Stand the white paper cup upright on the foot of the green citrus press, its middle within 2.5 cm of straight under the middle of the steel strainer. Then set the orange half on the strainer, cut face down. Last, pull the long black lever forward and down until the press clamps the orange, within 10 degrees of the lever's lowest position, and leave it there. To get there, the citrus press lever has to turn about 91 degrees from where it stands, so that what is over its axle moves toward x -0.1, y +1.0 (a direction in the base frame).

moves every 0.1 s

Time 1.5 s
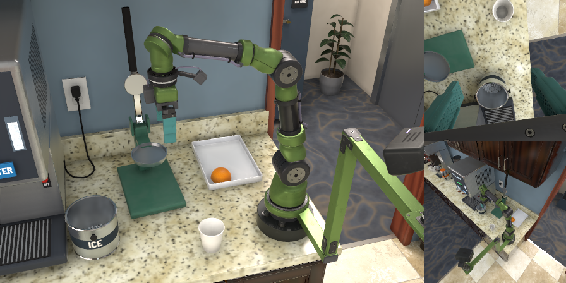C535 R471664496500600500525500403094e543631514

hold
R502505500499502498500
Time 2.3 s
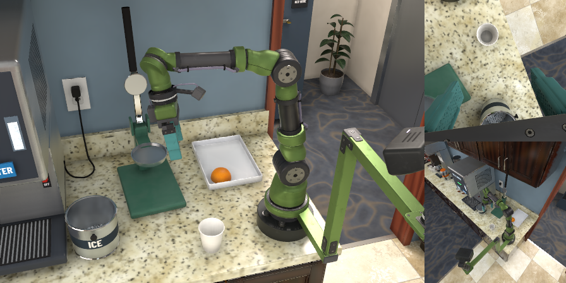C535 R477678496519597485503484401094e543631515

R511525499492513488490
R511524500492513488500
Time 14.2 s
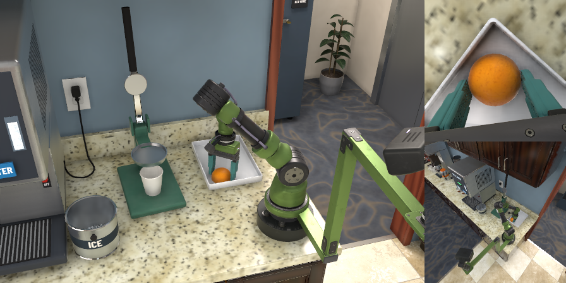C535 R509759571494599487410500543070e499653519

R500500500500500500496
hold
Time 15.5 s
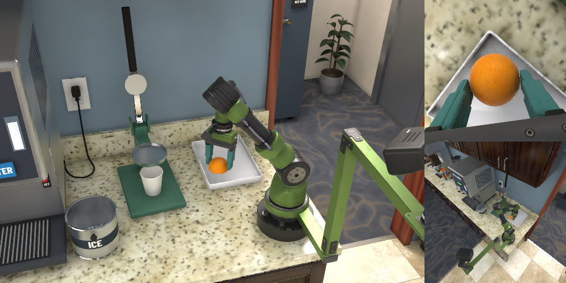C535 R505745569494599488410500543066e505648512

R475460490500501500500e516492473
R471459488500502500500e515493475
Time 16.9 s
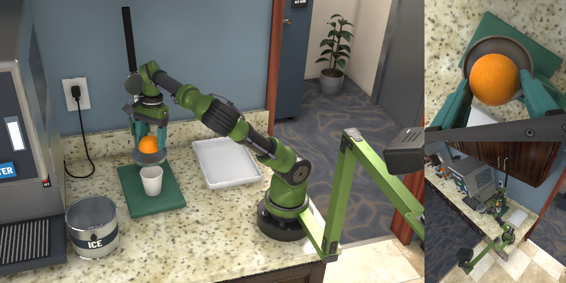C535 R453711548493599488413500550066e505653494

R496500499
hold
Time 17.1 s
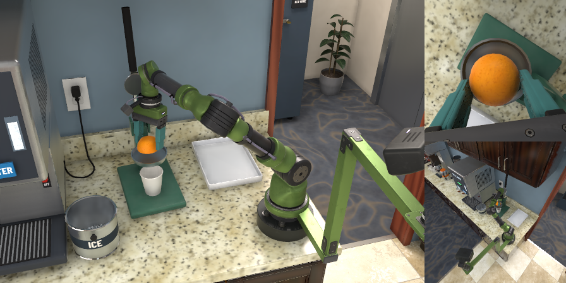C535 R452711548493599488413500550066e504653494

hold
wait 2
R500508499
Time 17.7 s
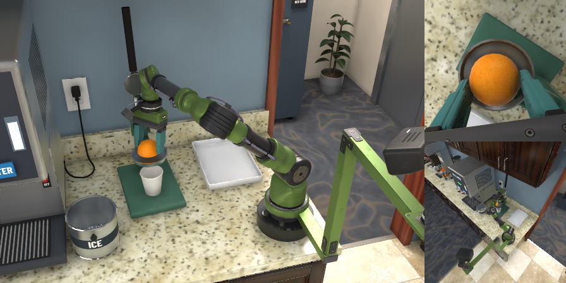C535 R452715547493599488413500550066e504654493

R500512499
R500506500
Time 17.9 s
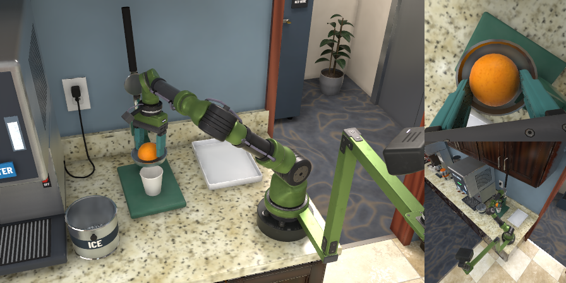C535 R452717547493599488413500550066e503655492

R500502500
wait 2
R500500500500501500510
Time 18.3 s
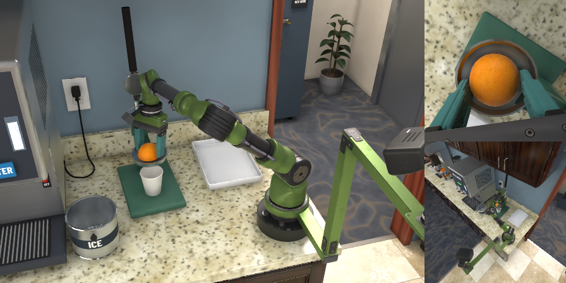C535 R452717547493599488413500550066e503656492

R500500500500501500508
hold
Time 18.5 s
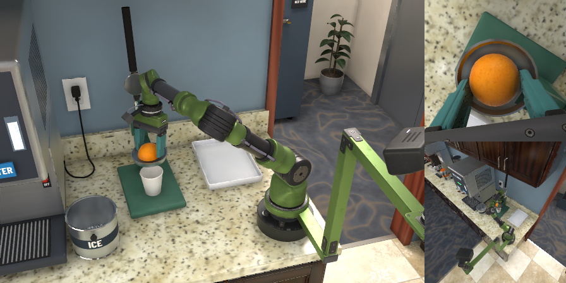C535 R452717547493599488414500551066e503656492

hold
hold
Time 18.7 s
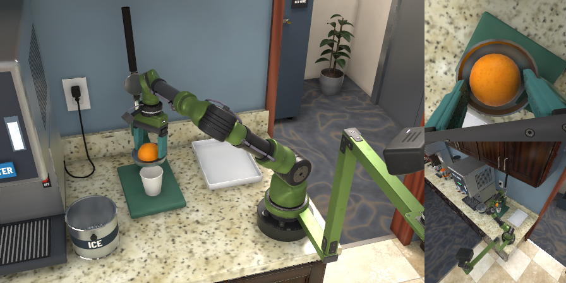C535 R452717547493599488414500551076e503656492

hold
hold
hold
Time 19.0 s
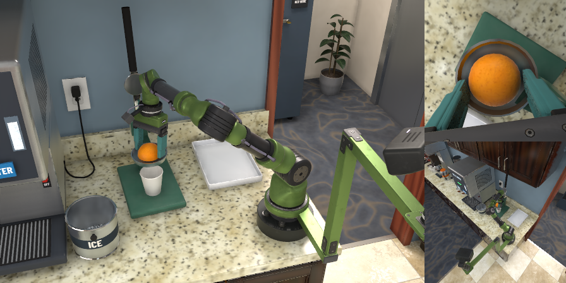C535 R452717547493599488414500551074e503656492

R500487500
R500472501499500501500
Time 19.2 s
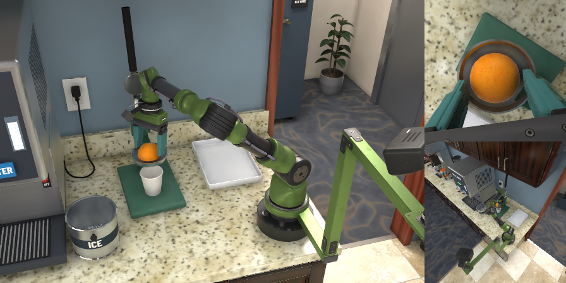C535 R452714547493599488414500551074e503655493

R502459504496503505500
R503454508492506509500e516480518
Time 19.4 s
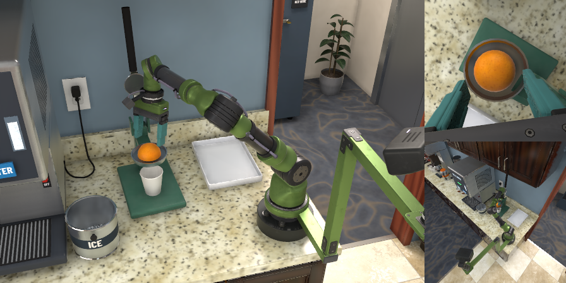C535 R453704548488598484415498553074e507651495

R504455511489507511500
R503459512488508512500
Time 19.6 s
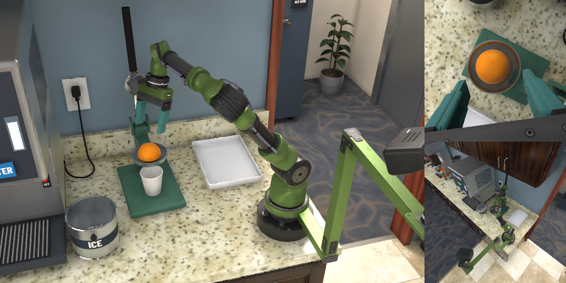C535 R454695551478595477419496558074e510647500

R503463513488508513500
R503466513488508513500
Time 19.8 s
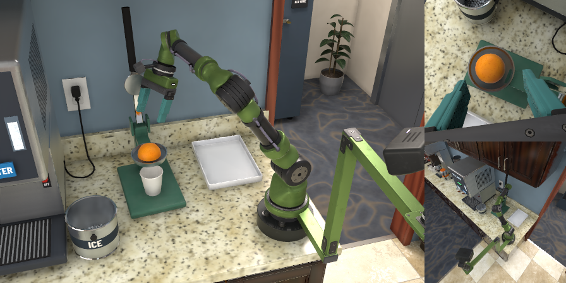C535 R454687554468590470423493563074e514643505

R504469513488508512500
R503470513488508512500
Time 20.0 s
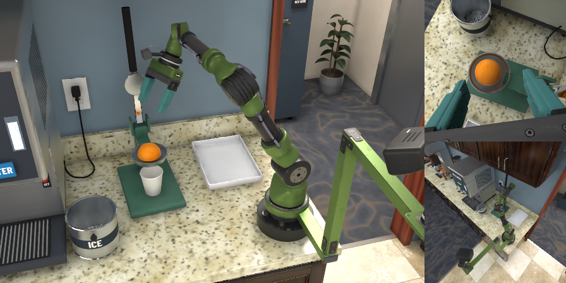C535 R455680557458584464428493569074e517640509

R503470513488508513500
R502470514488508513500
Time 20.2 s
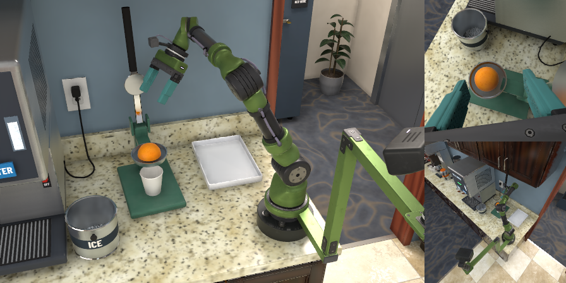C535 R455675559450578461431492572074e519639512

R502471515488508512500e505497514
R501471516488508512500e502499513
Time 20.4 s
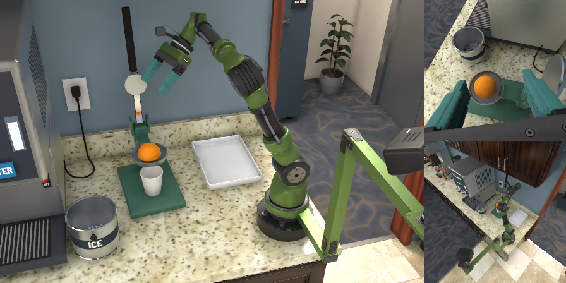C535 R456667563439567457438494578074e521638515

R500472517489508513500
R499473518488508513500
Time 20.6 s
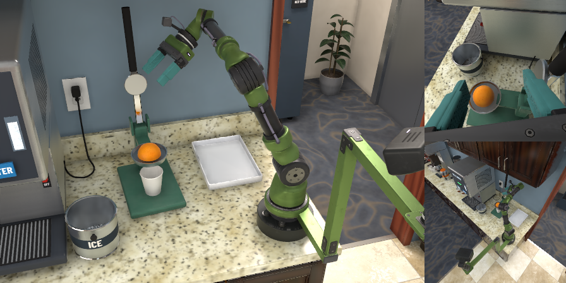C535 R456663566433559456442494581074e521638518

R498473519488508513500
R497473520488508512500
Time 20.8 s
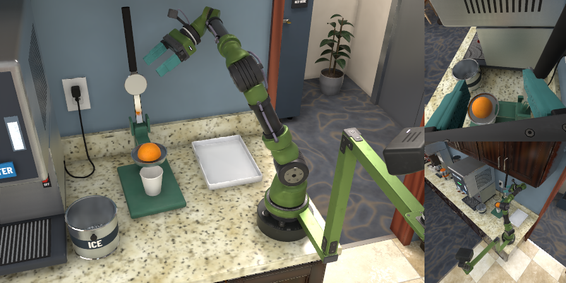C535 R455655571423546455449497586074e521638521

R494474521488508512500
R492474522488509513500
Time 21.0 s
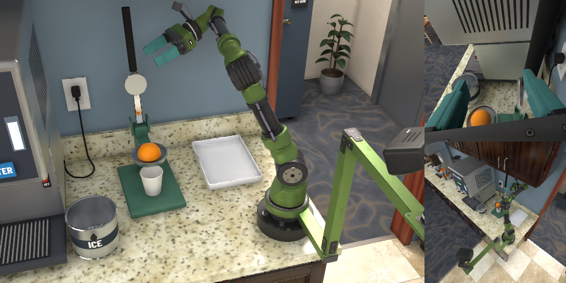C535 R454650575417535456454501589074e520639524

R490474521488509513500
R489474521489508513500
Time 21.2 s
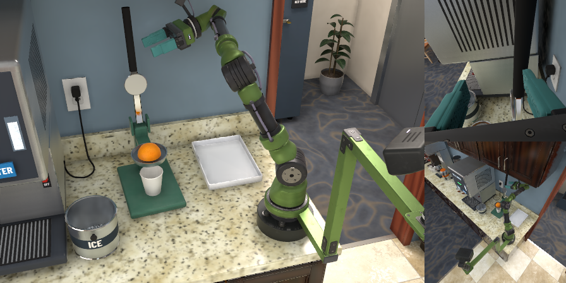C535 R452644580411523459459505591074e517640527

R488475521489508513500e481513509
R488476521489508512500
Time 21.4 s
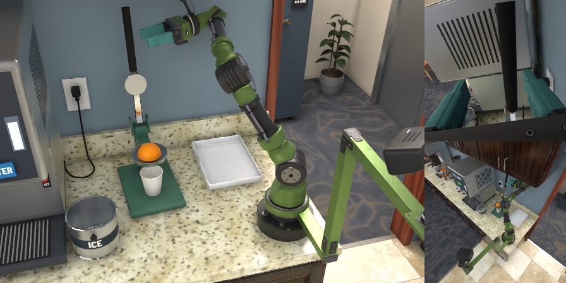C535 R449639584408511463464509593074e513643529

R489480517491507510500
R492486512493505507500
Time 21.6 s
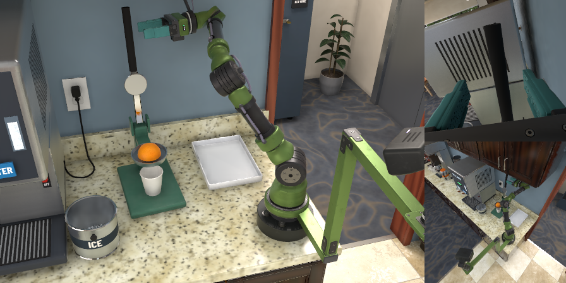C535 R447635588406503467468513594074e510646530

R496493506496503504500
R499497502
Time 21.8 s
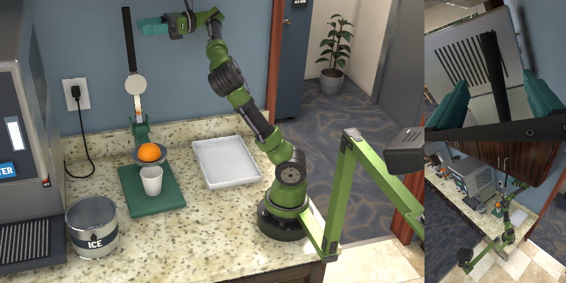C535 R446634589405500468469514594074e509647531

hold
R500500500
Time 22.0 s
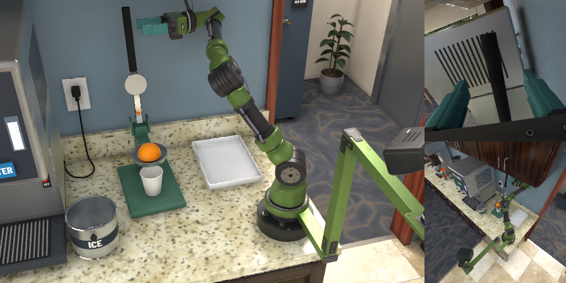C535 R446633589405500469469514594074e509647531

R498501500500500500482
R491500497
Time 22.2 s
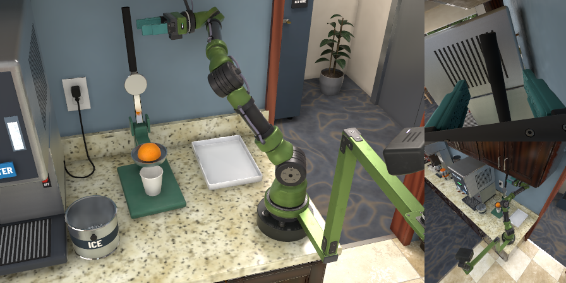C535 R446634589405500469469514594074e509647531

R482500493
R476500491
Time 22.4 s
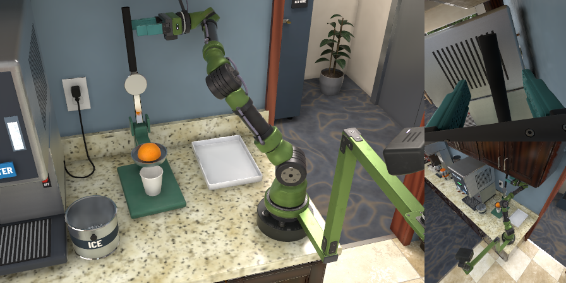C535 R441633587405500468469514594065e507647530

R473500491500500500460e487510495
R476500492500500500468
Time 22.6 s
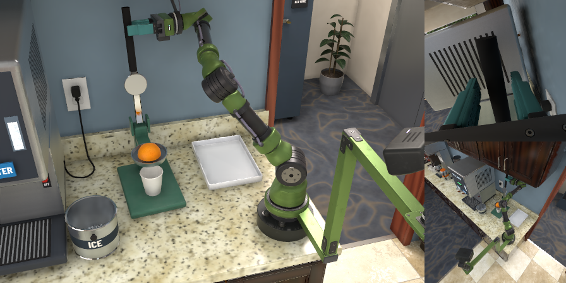C535 R435633585405500468469514594036e505649529

R481501493
R490500496
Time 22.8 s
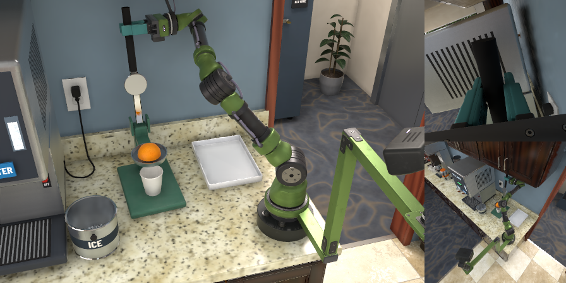C535 R433633584405500469469514594027e503651528

hold
hold
hold
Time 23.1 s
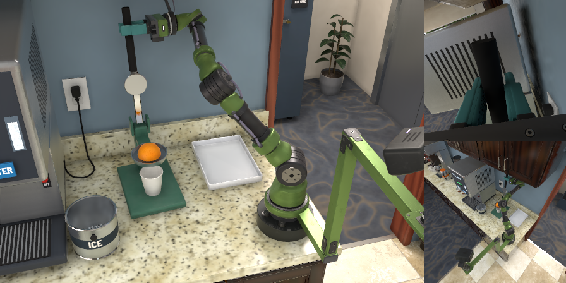C535 R433633584405500469469514594028e503651528

R500500487503499503500
R503499477507499505500
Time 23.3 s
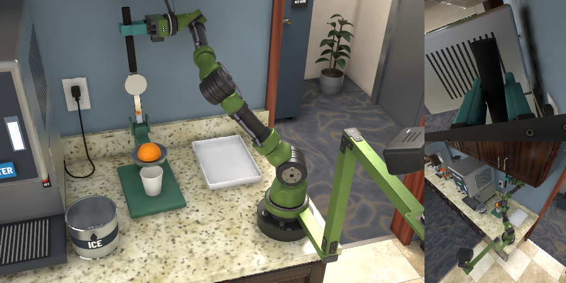C535 R433633583405499469469512594028e504650526

R506499468509498507500e507491470
R508500462511497508500e511490466
